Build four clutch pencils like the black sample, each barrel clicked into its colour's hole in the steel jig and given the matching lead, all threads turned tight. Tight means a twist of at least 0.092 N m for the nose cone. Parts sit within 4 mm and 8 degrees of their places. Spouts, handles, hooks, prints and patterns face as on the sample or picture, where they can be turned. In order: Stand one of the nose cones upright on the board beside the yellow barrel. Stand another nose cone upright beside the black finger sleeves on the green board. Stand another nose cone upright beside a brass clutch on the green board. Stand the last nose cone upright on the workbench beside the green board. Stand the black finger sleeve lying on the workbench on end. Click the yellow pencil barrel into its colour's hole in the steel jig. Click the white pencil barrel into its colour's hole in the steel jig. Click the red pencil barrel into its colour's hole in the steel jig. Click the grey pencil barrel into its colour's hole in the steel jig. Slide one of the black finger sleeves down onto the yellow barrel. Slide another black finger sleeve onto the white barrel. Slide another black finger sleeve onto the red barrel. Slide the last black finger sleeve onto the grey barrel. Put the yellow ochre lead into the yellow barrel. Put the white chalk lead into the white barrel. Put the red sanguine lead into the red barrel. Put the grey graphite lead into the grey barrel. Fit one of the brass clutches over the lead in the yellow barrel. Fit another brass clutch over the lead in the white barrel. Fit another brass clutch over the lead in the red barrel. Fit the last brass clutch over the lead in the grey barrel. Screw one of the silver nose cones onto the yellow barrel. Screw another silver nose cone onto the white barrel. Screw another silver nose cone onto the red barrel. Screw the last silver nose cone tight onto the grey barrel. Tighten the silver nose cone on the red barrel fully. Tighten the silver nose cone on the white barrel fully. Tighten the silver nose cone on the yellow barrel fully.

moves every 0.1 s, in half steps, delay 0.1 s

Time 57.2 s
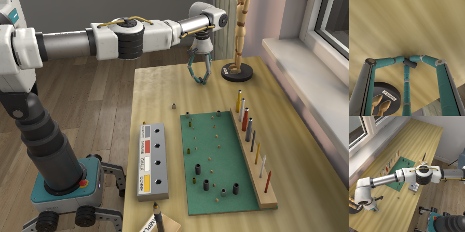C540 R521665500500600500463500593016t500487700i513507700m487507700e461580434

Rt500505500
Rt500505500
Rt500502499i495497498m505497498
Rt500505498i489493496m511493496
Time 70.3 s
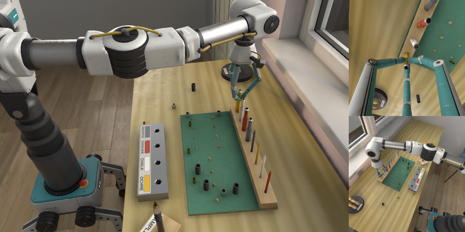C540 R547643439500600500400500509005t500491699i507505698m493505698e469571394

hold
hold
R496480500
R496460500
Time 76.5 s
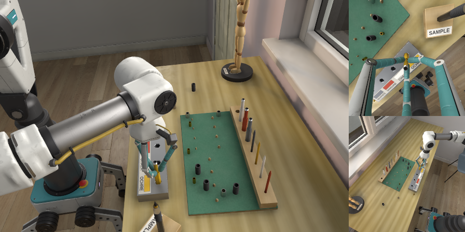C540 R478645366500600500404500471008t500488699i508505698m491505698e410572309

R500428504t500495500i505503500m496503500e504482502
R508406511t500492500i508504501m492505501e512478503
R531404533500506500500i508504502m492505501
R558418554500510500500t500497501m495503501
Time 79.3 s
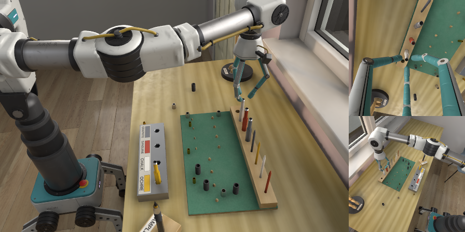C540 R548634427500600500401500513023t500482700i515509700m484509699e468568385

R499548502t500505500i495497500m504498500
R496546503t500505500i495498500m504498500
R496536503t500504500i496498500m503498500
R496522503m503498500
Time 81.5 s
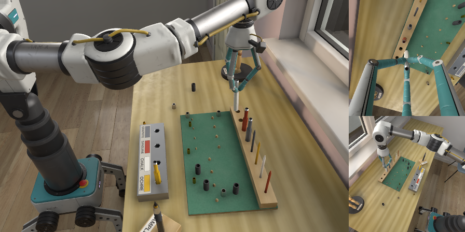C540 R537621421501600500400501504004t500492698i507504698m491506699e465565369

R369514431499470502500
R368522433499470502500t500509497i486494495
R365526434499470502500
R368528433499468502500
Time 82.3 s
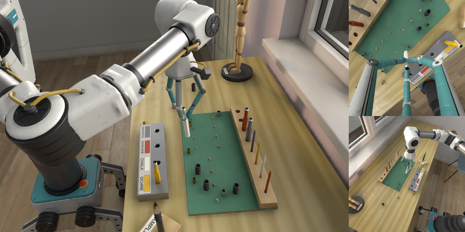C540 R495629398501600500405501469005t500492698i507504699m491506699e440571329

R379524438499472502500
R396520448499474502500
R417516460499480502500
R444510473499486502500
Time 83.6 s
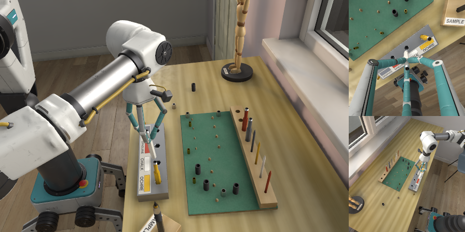C540 R475634385500600500412500452005t500492698i506505699m490506699e422572315

R511512492t499508497m516492493
R504514495500500500500
R500518500
R499518502
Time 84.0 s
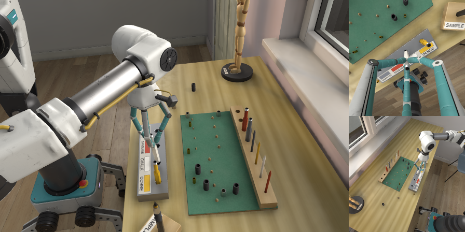C540 R477637383500600500412500452005t500492698i506505699m491506699e421572314

R499512502
hold
hold
hold
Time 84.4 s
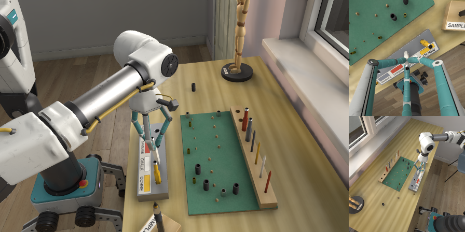C540 R477639383500600500412500452005t500492698i506505699m491506699e421573314

R499506502t499508497i484494493m518490492
R501516503t499509497m519490491
R503524504t499509497
R503526504t499509497m518491492
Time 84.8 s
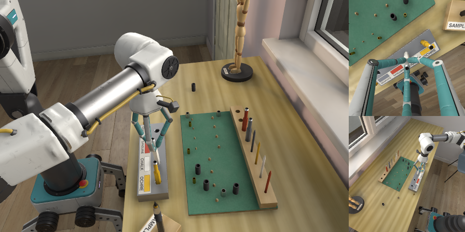C540 R477641383500600500412500452004t500492698i506504698m491506698e421573315

R503528504
R501528503
R499528502
R497532501
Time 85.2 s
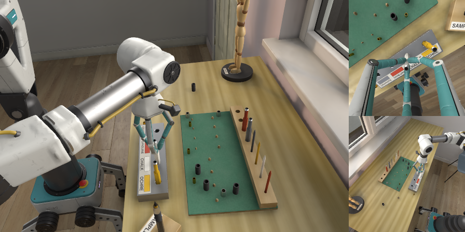C540 R478644384501600500412501452004t500492698i506504698m491506698e422574315

hold
R497520501t500511496i486491494m516491494
hold
hold
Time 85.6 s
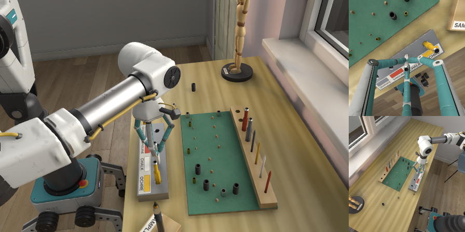C540 R478646384500600500412500452004t500493698i506503698m491506698e422575315

R497506501t500506498i492496497m508495497
R497502501t500499500i500501500m501500500
R497498501i501501500m499500500
R497494501
R497478501t500499500m500501500
R499458502t500498500i501501500m499501500
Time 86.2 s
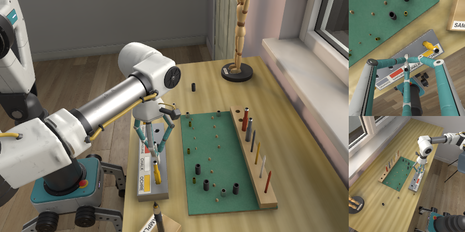C540 R478646384500600500412500452008t500491698i508504698m489507698e421575315

R500430504t500490500i508505500m493504500e503476499
R506410507500502500500t500490501i509505501m491505501
R533406518500508500500m493503501
R563416530500514500500i504502501m499501501
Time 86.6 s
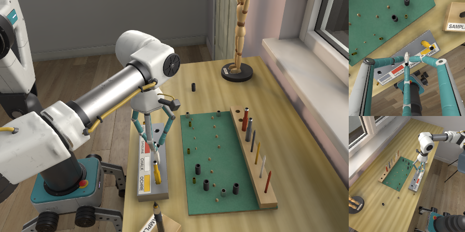C540 R479635384500600500412500453026t500481699i515509698m481511699e424571316

R592440544500520500500i502501501m502499500
R608462552500524500500m502499500
R616484555500526500500
R619496557498528499500
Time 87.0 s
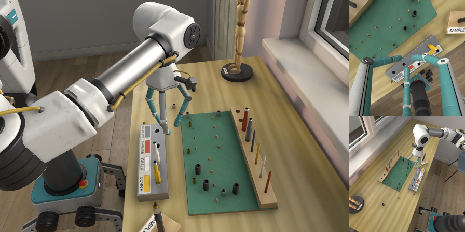C540 R494625391500600501407500463028t500480699i518510699m482511699e438570327

R618508554498528499500
R618512554499528497500
R618516554499528497500
R618516554499526497500
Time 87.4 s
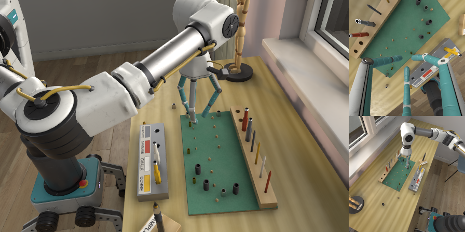C540 R514627399499600500402499478028t500480699i518510699m482511699e451571342

R620518555499526497500
R618518554499526497500
R610516552499526497500
R599514547499524497500
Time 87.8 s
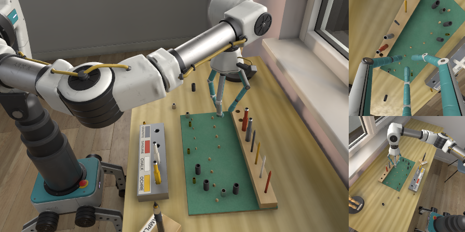C540 R534630408499600500400499493028t500480699i518510699m482511699e462570361

R578510537499518497500
R556508527500514496500
R533502515
hold
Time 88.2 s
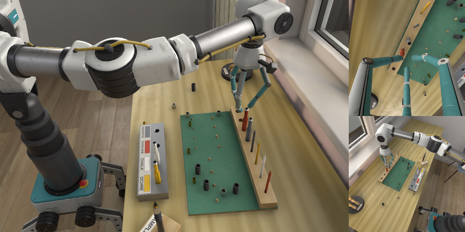C540 R547632414499600500400499504028t500480699i518510699m482510699e467568376

hold
hold
hold
R497510501t500502500i498499500m502499500
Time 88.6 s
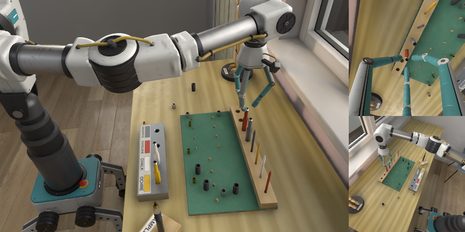C540 R548632414500600500400500505028t500480699i518510699m482511699e467568376

R497524501t500504500i496498500m503498500
R497540501t500504500m503498500
R498548504t500504500i496498500m503498500
R498546504t500504500i496498500m503498500
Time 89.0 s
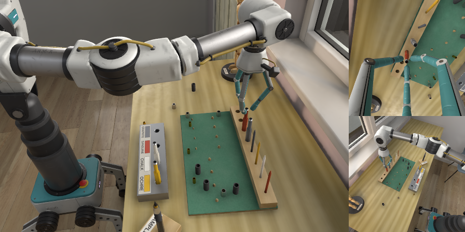C540 R548638414500600500400500505019t500484699i514508699m486508699e467570376

R496538503t500504500i496498500m503498500
R496522503t500504500i497498500m503498500
Rm503498500
Rt500503499i496497498m504498499
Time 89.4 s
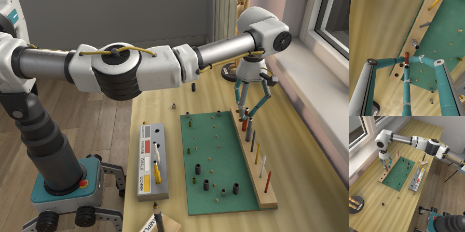C540 R548643415500600500400500505010t500489699i510506699m489506699e466573377

Rt500501500i499499500m501500500
R497498501t500503499i496498499m503498499
R497498501t500507498i491495497m509495497
Rt500511496i485492494m514492494
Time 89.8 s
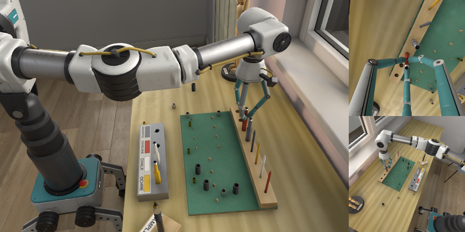C540 R548643415500600500400500505007t500491699i508505699m491505699e466573377

Ri487493494
Rt500507498i490494496m511494496
Rt500506498i492496497m509495497
R496488503t500508497i488494495m513492494
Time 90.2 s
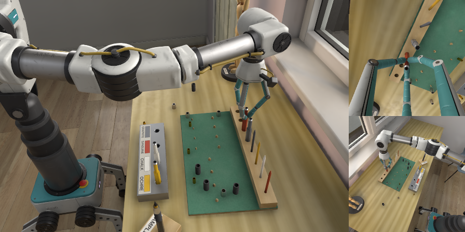C540 R548643415500600500400500505005t500492699i507504699m491505699e466573377

R496472503t500510497i487494495m514491494
R495444502t500510496
R493416501m515492494
R479396499500498500500
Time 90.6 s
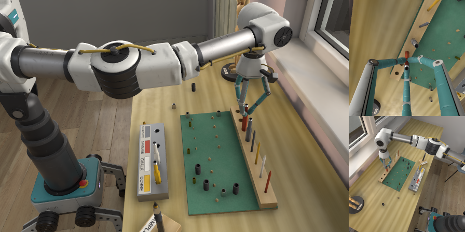C540 R548637415500600500400500505005t500492698i507504699m491505699e466570376

R456390495
R426408492499494502500
R397444489499494502500
R375482487499492502500
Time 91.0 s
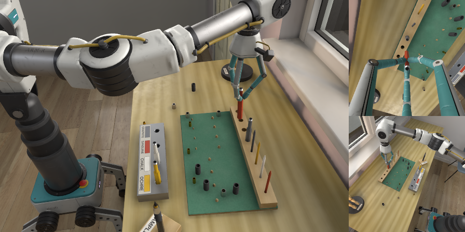C540 R539622413501600500400501502005t500492698i507504699m491506699e464565366

R366508485499492502500
R361520485501490503500
R361526485501490503500
R363528486501490503500t500508497i486494494m515491493
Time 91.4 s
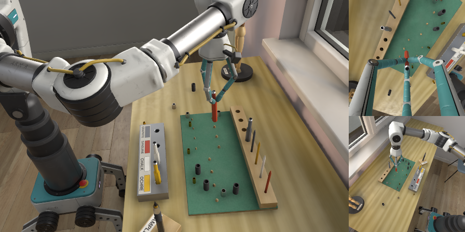C540 R517624411501600500400501497005t500492698i507504699m491506699e455570348

R363530486499490502500e443520420
R363528486501490503500
R363528486501490503500
R366528487501492503500
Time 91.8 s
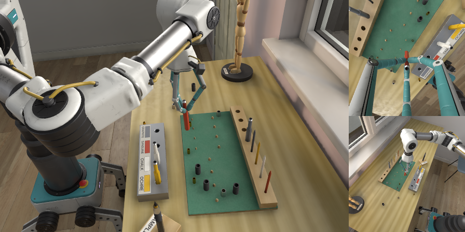C540 R495629408501600500400501491005t500492698i507504699m491505699e446573335

R375524487499492502500
R394520490499494502500
R418514492499494502500
R444510496
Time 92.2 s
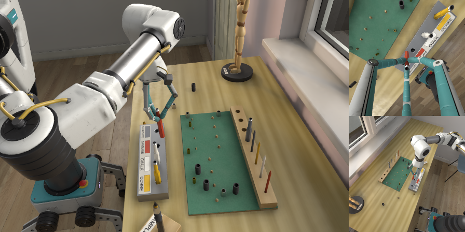C540 R477633406501600500401501488005t500492698i507504699m491505699e438574327

hold
hold
R495498502
hold
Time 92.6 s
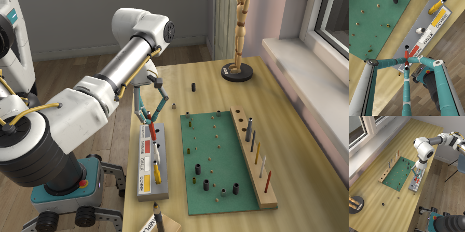C540 R473634405500600500401500487005t500492698i507504699m491505699e437575326

hold
R503500493500496500500
R510502485500494500500
R514506480500492500500
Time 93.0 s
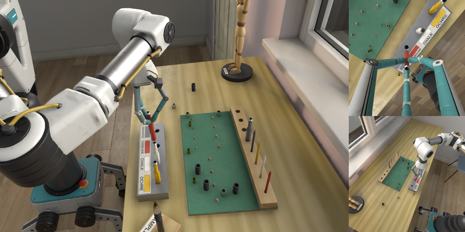C540 R474634404500600500401500485005t500492698i507504699m491505699e436575325

R513508482500492500500
R508512488
R503516495
R498518499
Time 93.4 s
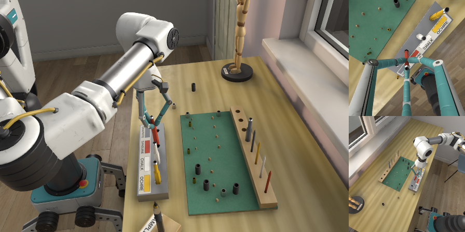C540 R476636402500600500402500482005t500492698i507504699m491505699e435575324

R497518501
R499512502
hold
hold
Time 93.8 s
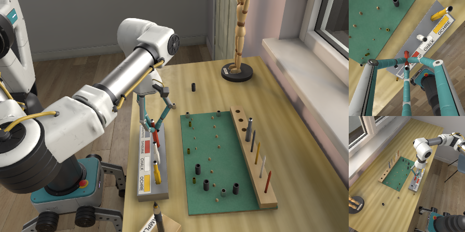C540 R476639401500600500402500482005t500492698i507504699m491505699e434576324

R496498503
hold
hold
R499506502t499509497i485493494m518491492
R500516500t499509497
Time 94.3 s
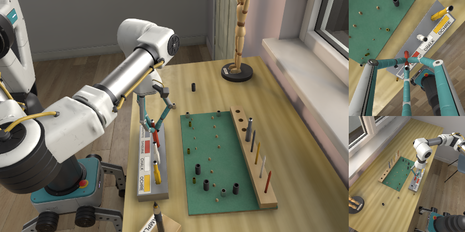C540 R476639402500600500402500482005t500492698i507504699m491505699e434576324

R500524500t499509497
R500526500t499509497
R500528500
R500526500
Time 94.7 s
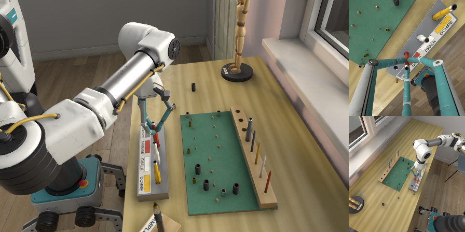C540 R476642401500600500402500482004t500492698i507504698m491505698e434578324

R499528502
R497530501
R498528499t500511496i486492494m515491494
hold
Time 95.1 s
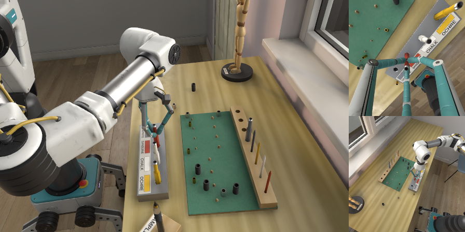C540 R476645402500600500402500482004t500492698i507504698m491505698e434579324

hold
R497514501
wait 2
R497508501t500505498i493496497m508495497
R497504501t500501500i499500500m500500501
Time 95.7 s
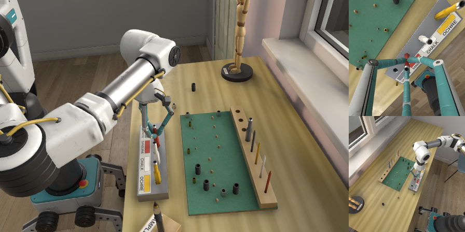C540 R476645401500600500402500482004t500492698i507504698m491505698e433579324

R497500501t500499500i501501500m499500500
R497492501
R497476501t500499500i501500500m500500499e498484495
R497454501t500498500i501501500m499501500
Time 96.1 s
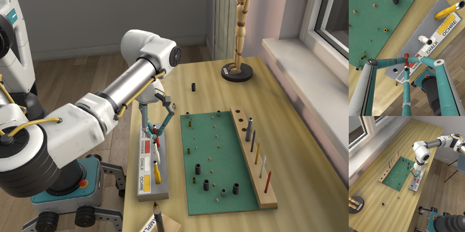C540 R476645401500600500402500482008t500491698i508505698m489506698e434578324

R502424501t500491500i507504500m494504500
R513402502t500490501i508505501m492505501
R547404504500502500500i507504501
R582420506500504500500i504502501m498501501
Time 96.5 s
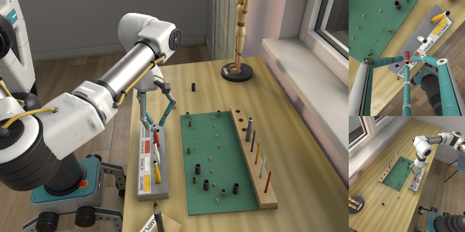C540 R479631401500600500402500482026t500481699i516509699m481511699e436573325

R615448506500506500500i502501501
R631472505500506500500m502499500
R638492504500506500500
R638504504499506497500
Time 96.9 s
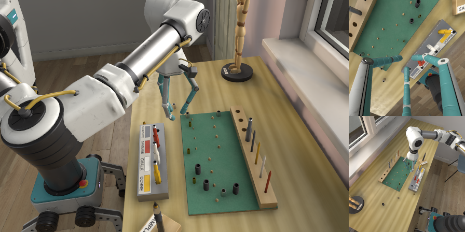C540 R499625402499600500401499485028t500480699i518510700m482510699e445571334

R640514504499506497500
R640518504499506497500
R641520503499508497500
R638520504
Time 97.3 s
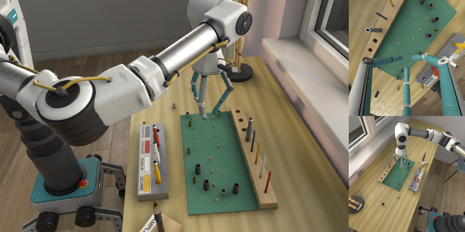C540 R522628402499600501401499489027t500480699i518510700m482510699e455571347

R630520502499506497500
R618520503499506497500
R597516502
R570510502498504495500
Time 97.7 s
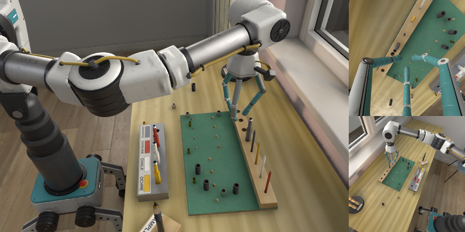C540 R543631403498600501400498492027t500480699i518510700m482510699e463569364

R539504501
R517500501
hold
hold
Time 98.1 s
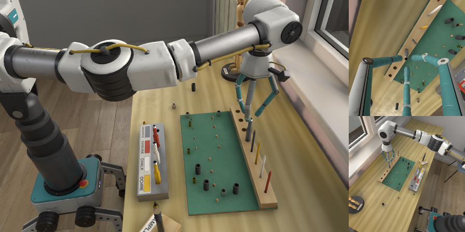C540 R548632403500600500400500493027t500480699i518510700m482510699e465568370

R497498501
hold
R497504501t500504500i496497500m504498500
R499516502
R499530502t500504500i496497500m504498500
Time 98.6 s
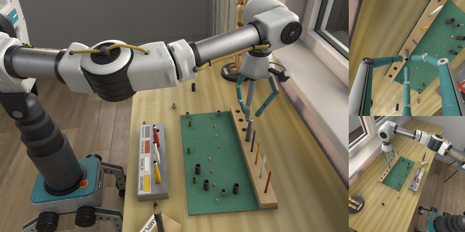C540 R549633403500600500400500493021t500483699i515508700m485509699e465568370

R499544502i496498499m503498499
R499548502t500506498i491495497m508495497
R497544501t500504500i496498500m503498500
R497530501t500503501m502499501
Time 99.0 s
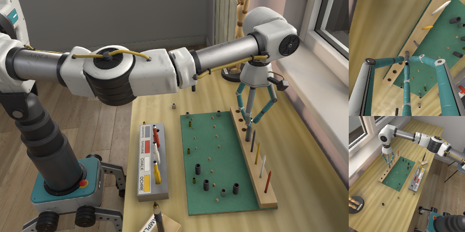C540 R549641403500600500400500493008t500488698i508504698m491505698e465572370

R497516501t500498501i501501501m499501501
Rt500502499i494497498m505497498
Rt500510496i486492494m514492495
Rt500513496i484491494m515491494
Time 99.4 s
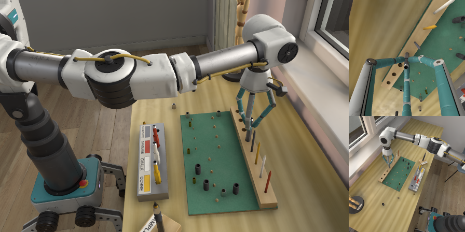C540 R549643402500600500400500493006t500489698i507504698m491505698e465573370

hold
Rt500510497i486494495m515492494
Rm515491494
Ri486494494
R497498501m514491494
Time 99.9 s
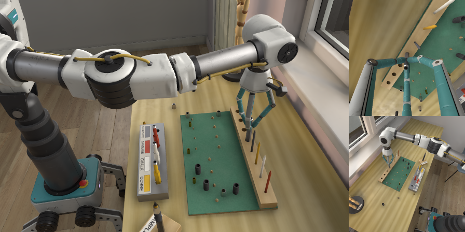C540 R549643403500600500400500493005t500490698i507503699m492505699e465573370

R497494501
R497480501
R496460503
R494428504
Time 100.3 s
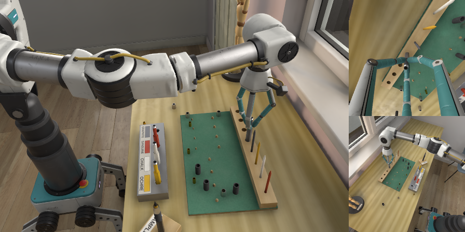C540 R549641402500600500400500493005t500490698i507503698m492505699e465572370

R487404505500502500500
R466390510500506500500
R439396517500512500500i485495494m515491493
R407428527499518502500
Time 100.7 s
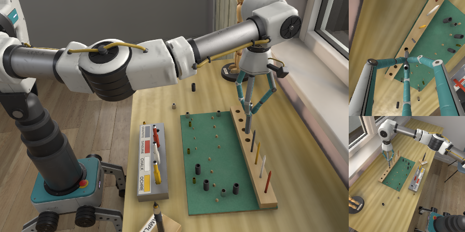C540 R545626404501600500400501496005t500490698i507503698m492505699e464565366

R385464532499522502500
R372498536499524502500
R367516538499526502500
R364524539501526503500
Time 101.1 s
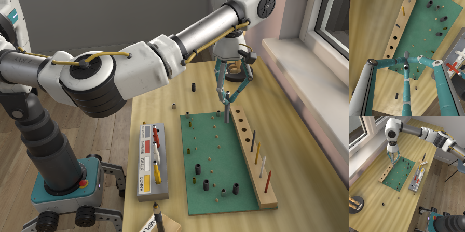C540 R526622409501600499400501509005t500491698i506504698m491505699e458568353

R363526541501526503500
R363528541501526503500
R365528542501526503500e471524458
R366528540501526503500
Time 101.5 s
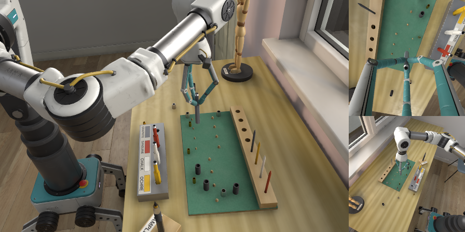C540 R504627415501600499403501524005t500491698i506504698m491505699e453573345

R367528538501526503500
R374526537501524503500
R384524534501522503500
R407518529501518503500
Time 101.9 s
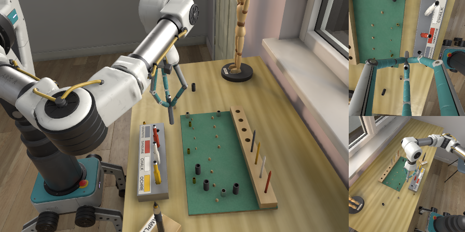C540 R483632421500600500407501537005t500491698i506504698m491505699e450576341

R430512522499514502500
R458506513t500509497i485495494m516492493
hold
hold
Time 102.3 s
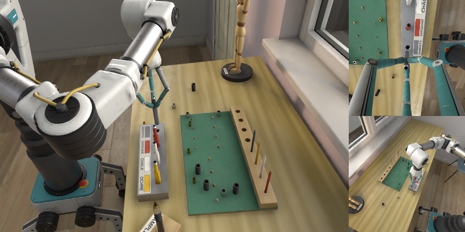C540 R475634424500600499410500543005t500491698i506504698m492505699e450578341

hold
hold
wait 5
R500500491501508498500
R500502482501514498500
